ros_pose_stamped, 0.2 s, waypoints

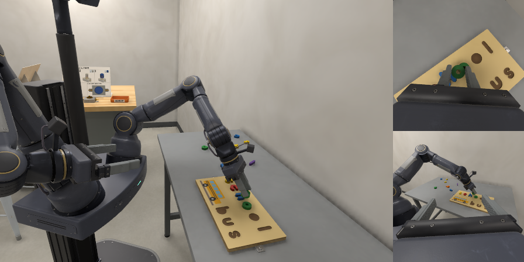R 295 -225 293, 51 84 -17, 86 -52 4, 110. L 620 49 70, 54 -11 -83, -20 -98 0, 32. Base. Camera 581 -654 558, -21 91 -36, 97 24 5
right_pose: {position: {x: 0.2953, y: -0.2250, z: 0.2932}, orientation: {x: -0.662, y: -0.387, z: -0.566, w: 0.303}}
right_gripper: {position: 0.1100}
left_pose: {position: {x: 0.6196, y: 0.0495, z: 0.0701}, orientation: {x: 0.952, y: -0.097, z: 0.288, w: 0.029}}
left_gripper: {position: 0.0324}
base: {forward: 0.0000, left: 0.0000, turn_left: 0.000}

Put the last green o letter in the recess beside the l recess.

right_pose: {position: {x: 0.2952, y: -0.2253, z: 0.2932}, orientation: {x: -0.661, y: -0.387, z: -0.567, w: 0.303}}
left_pose: {position: {x: 0.6170, y: 0.0070, z: 0.0662}, orientation: {x: 0.948, y: -0.126, z: 0.291, w: 0.037}}
left_gripper: {position: 0.0000}
base: {forward: 0.0001, left: -0.0001, turn_left: 0.000}
